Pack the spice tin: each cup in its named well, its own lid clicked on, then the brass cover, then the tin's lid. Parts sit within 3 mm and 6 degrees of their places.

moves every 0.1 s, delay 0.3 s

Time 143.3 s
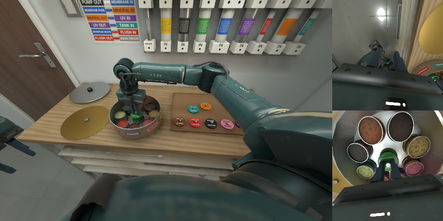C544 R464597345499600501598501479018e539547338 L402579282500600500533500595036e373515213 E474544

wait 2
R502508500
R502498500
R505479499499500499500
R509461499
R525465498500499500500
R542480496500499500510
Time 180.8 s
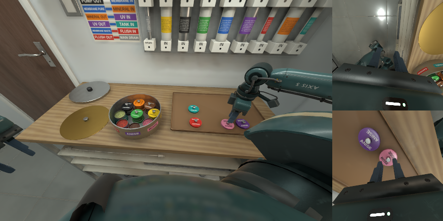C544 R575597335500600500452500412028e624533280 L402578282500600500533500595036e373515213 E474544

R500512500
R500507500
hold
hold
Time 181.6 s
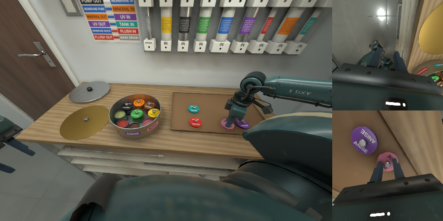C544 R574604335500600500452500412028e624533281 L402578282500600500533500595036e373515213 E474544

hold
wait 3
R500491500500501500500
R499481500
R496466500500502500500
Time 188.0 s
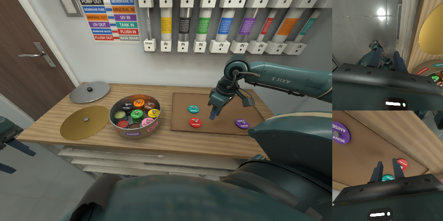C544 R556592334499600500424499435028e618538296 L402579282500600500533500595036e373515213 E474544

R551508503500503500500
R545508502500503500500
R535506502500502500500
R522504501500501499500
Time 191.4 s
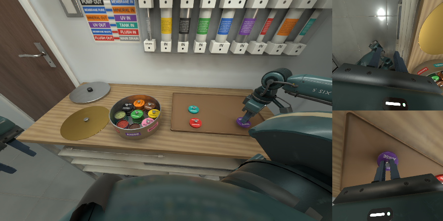C544 R592600336500600500418500442014e626533270 L402579282500600500533500595036e373515213 E474544

R453480496499502500500
R448492495499502500500
R446499495500502500500
R445501495500503500500
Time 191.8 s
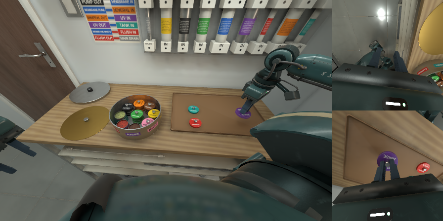C544 R581583335500600500417500445014e626533273 L402579282500600500533500595036e373515213 E474544

R446502495500503501500
R446502495500502501500
R446501494500502500500
R446501495500503500500e464511549
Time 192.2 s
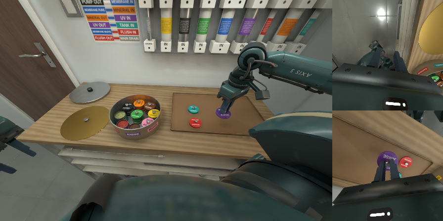C544 R557583332500600500415500448014e621536290 L402579282500600500533500595036e373515213 E474544

R445501495e460507546
R445501495500502501500
R446501495500503501500
R446501495
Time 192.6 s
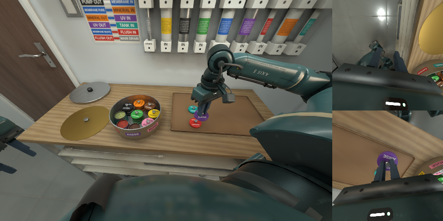C544 R534583330500600500413500451014e608542311 L402579282500600500533500595036e373515213 E474544

R446501495500502500500
R446501495500502500500
R445500494500502501500e445495518
R445500494500503501500e446488513
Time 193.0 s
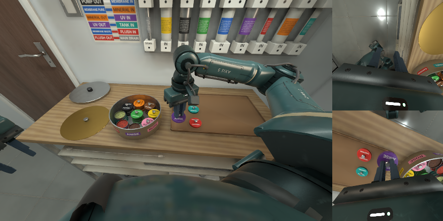C544 R510584328500600500412500453014e587544328 L402579282500600500533500595036e373515213 E474544

R446501495e448489509
R447502495500502501500e447497504
R454501496500502500500e455499501
R462500496e462498498
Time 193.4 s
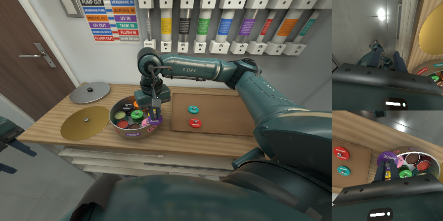C544 R486585326500600499410500457014e562544337 L402580282500600500533500595036e373515213 E474544

R476501498501501501500
R488500499
R496501500
hold
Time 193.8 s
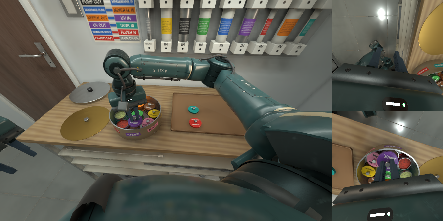C544 R468585324501600499409500459014e542543338 L402580282500600500533500595036e373516213 E474544

hold
hold
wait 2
R501500500
hold
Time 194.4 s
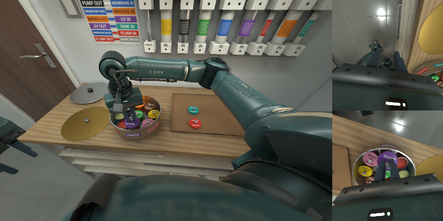C544 R466586324500600500409500459014e539543337 L402580282500600500533500595036e373515213 E474544

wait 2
R499509501
R499518502
R499525502
R500526501
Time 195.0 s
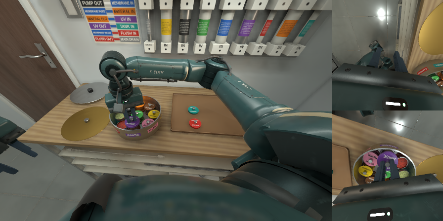C544 R466586324500600500409500459014e539543337 L402580282500600500533500595036e373515213 E474544

R500525500
R500521500
R500515500
R500516500499500499510
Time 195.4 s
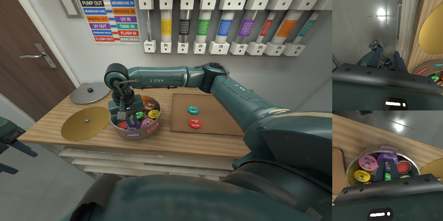C544 R466595324500600500409500459014e540547337 L402580282500600500533500595036e373515213 E474544

R500516500499500499504
hold
hold
hold
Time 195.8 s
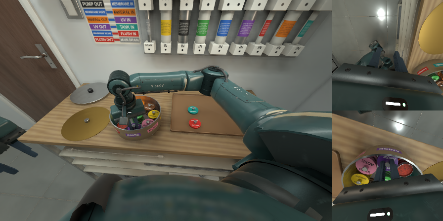C544 R465599325499600501409500459014e539549337 L402580282500600500533500595036e372515213 E474544

hold
R503508501
R503499501
R504482501
R506464501
R520464504500502500500
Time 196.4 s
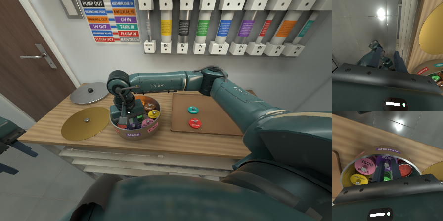C544 R465599324499600500409499459020e539549337 L402580282500600500533500595036e373515213 E474544

R536477507500504500510
R547489510500505500500
R549496510500505500500
R550500509499505500500
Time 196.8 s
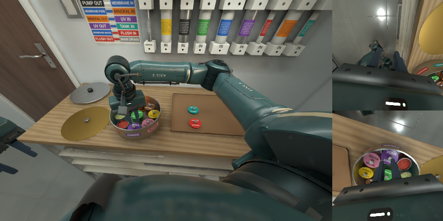C544 R470588325500600500408500460018e543544338 L402580282500600500533500595036e373515213 E474544

R551502510499505499500
R550505510500506499500
R549509510500506499500
R548514510500505500500
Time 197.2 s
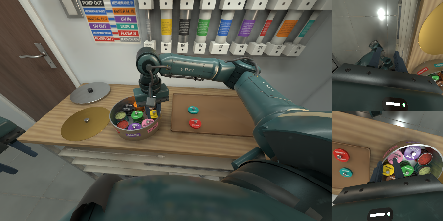C544 R490585329499600500405499468028e565543336 L402580282500600500533500595036e373515213 E474544

R547518510500505500500
R547520509500506500500
R545520509500506500500
R538517508500504499500
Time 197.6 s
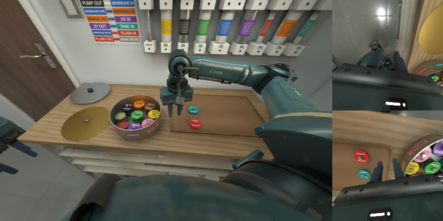C544 R512588333499600500403499475028e586545328 L402580282500600500533500595036e373515213 E474544

R529513506500503499500
R519509504
R510505502500501500500
R503502501500501500500
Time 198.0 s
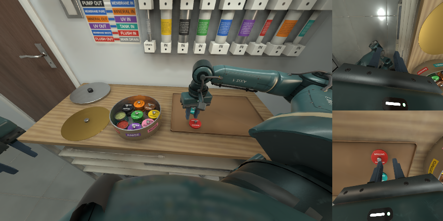C544 R531597337499600500401499483028e603545316 L402580282500600500533500595036e372515213 E474544

hold
hold
hold
R500505499
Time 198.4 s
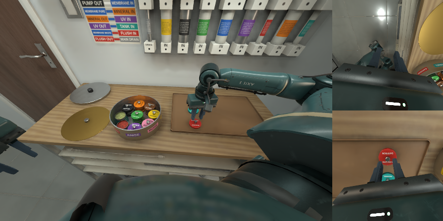C544 R536599338500600500401500485028e607544312 L402580282500600500533500595036e373515213 E474544

R500510498
R500515499
R500516500
R500513500
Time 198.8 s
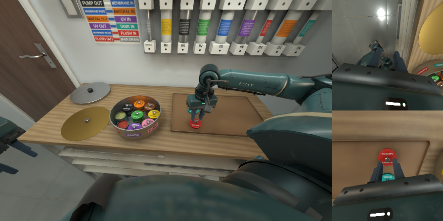C544 R536601338500600500401500486028e607545312 L402580282500600500533500595036e373515213 E474544

R500507500
hold
hold
R500500500500500500480
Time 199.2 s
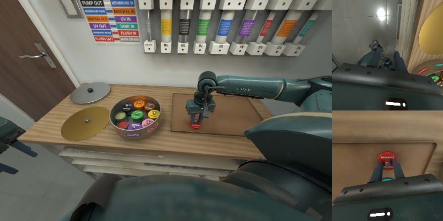C544 R536606338500600500401500486028e607546312 L402580282500600500533500595036e373515213 E474544

hold
hold
hold
hold
hold
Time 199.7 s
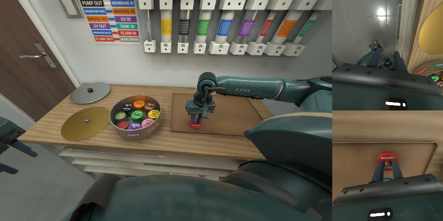C544 R536607338500600500401500486018e607546312 L402580282500600500533500595036e373515213 E474544

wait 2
R500492500
R500483500500501500500
R498470499500502500500
R493459499500502500500e496491506
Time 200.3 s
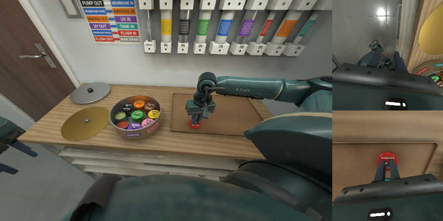C544 R536606338500600500401500486014e607546312 L402580282500600500533500595036e373515213 E474544

R481458498500502500500e486491516
R469464497500503500500
R458478496499503499500
R452490495500503500500
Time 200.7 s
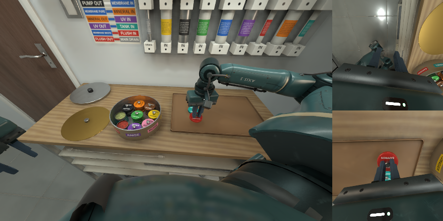C544 R534592338499600500401499488014e606544313 L402580282500600500533500595036e373515213 E474544

R449498495500503500500
R448501495500503500500
R448502495500503501500
R447502494500503501500
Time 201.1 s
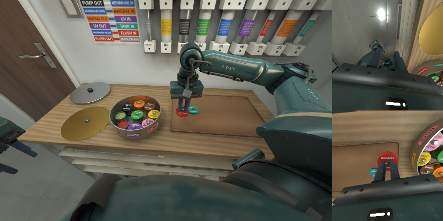C544 R515584336500600500400500493014e591542326 L402580282500600500533500595036e373515213 E474544

R448501494e450496513
R448501494501502500500e448497509
R449501495501503500500e450499505
R448502495500503501500
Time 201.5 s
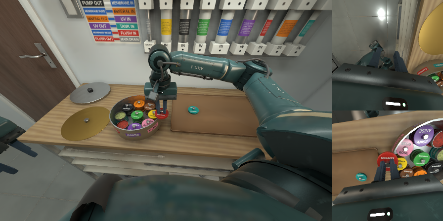C544 R492584333500600499400500497014e569544335 L402580282500600500533500595036e373515213 E474544

R449502495500503501500
R450501495500503501500
R456501495
R466501496500502500500
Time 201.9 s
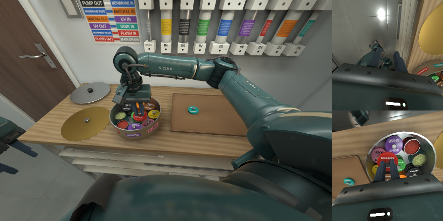C544 R470585331500600499400500501014e546543338 L402580282500600500533500595036e373515213 E474544

R479501498
R489500500501501501500
hold
hold
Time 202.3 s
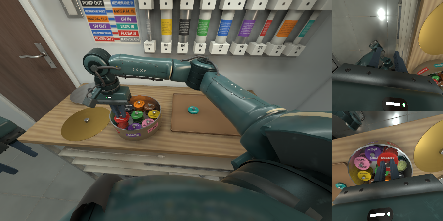C544 R453586329501600499400501504014e528542335 L402580282500600500533500595036e373515213 E474544

R500500500
hold
R500502500
R501509500
R501517501
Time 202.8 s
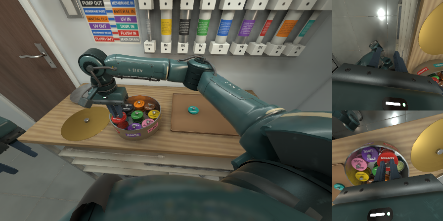C544 R451586329499600500400499505014e526542334 L402580282500600500533500595036e373515213 E474544

R500524501
R500528500
R500526500
R500521500
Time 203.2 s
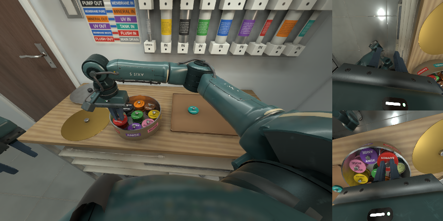C544 R451591329500600500400500505014e526544334 L402580282500600500533500595036e373515213 E474544

R500515500
R500516500499500500510
R500517500499500499504
hold
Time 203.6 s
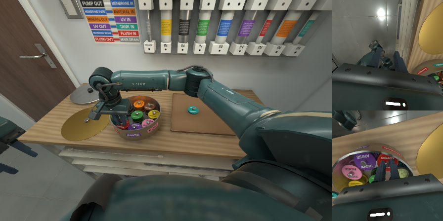C544 R451599330499600501400499505014e526548334 L402580282500600500533500595036e372515213 E474544

hold
hold
hold
hold
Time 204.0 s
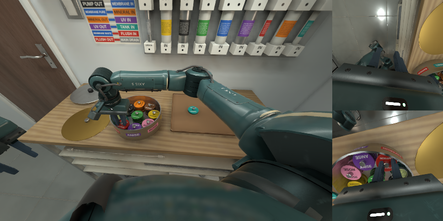C544 R450599330499600501400499505020e526548334 L402580282500600500533500595036e372515213 E474544

hold
R502508499
R503498500
R505478500
R509459502
R524464509500502500500
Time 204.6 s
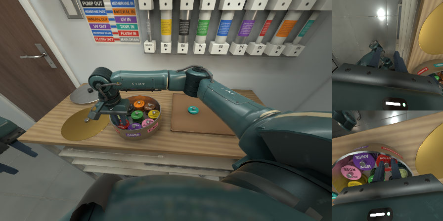C544 R451599329499600500400499505019e526548334 L402580282500600500533500595036e373515213 E474544

R541481516500504500510
R551493519500505500500
R552498520500505500500
R551500519500505500500
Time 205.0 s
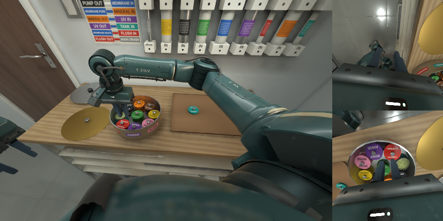C544 R459586332500600500400500507018e531542336 L402580282500600500533500595036e373515213 E474544

R552501520499506500500
R552501520499506499500
R552501520500505499500
R551503519500505500500
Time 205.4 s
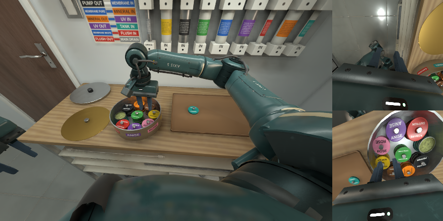C544 R481585340499600500401499515028e553543338 L402580282500600500533500595036e373515213 E474544

R552507519500505500500
R550513519500505499500
R549517519500506499500
R548520518500506500500
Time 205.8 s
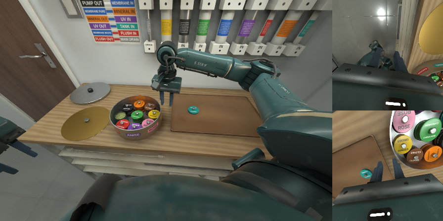C544 R504586349499600500403499523028e574543334 L402580282500600500533500595036e373515213 E474544

R547521518500505500500
R541518516500504500500
R534515513500504500500
R522510508
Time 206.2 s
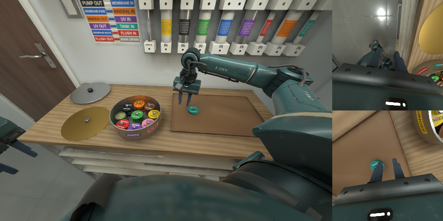C544 R525593357499600500405499531028e591545326 L402580282500600500533500595036e373515213 E474544

R511505504500501499500
R504502502500501499500
hold
hold
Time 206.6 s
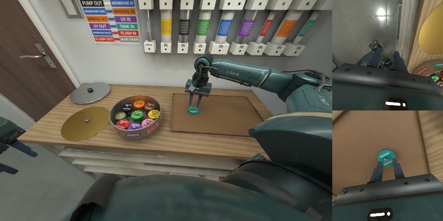C544 R538599362499600500406499535028e600546319 L402580282500600500533500595036e372515213 E474544

hold
hold
hold
R499500500
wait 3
R500505499
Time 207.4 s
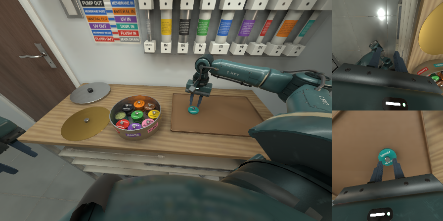C544 R538599362500600500407500536028e600546319 L402580282500600500533500595036e373515213 E474544

R501510499
R501515499
R500516500
R500513500
R500507500
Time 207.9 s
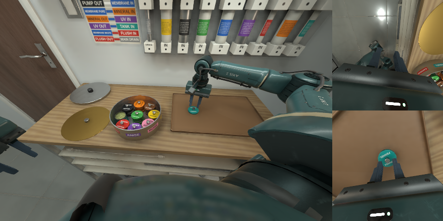C544 R538601362500600500407500536028e600546319 L402580282500600500533500595036e373515213 E474544

R500502500
hold
R500500500500500500480
hold
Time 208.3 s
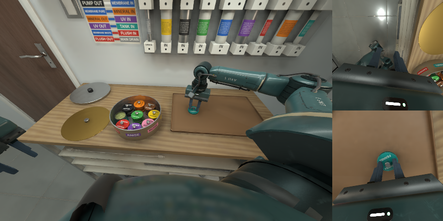C544 R538607362500600500407500536028e600548319 L402580282500600500533500595036e373515213 E474544

hold
hold
hold
hold
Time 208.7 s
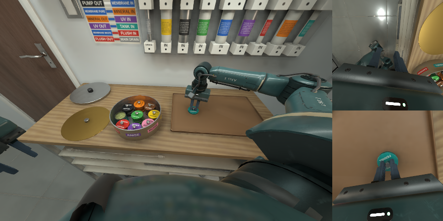C544 R538607362500600500407500536014e600548319 L402580282500600500533500595036e373515213 E474544

R500491500e501494500
R499481500500501500500
R496466499500503500500
R490456498500503500500
R476457495500503500500
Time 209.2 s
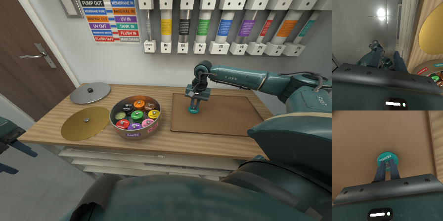C544 R538604362500600500407500536014e600547319 L402580282500600500533500595036e373515213 E474544

R462467492500504500500
R452482490500504500500
R447493490500504500500
R446500490500504500500e459498521
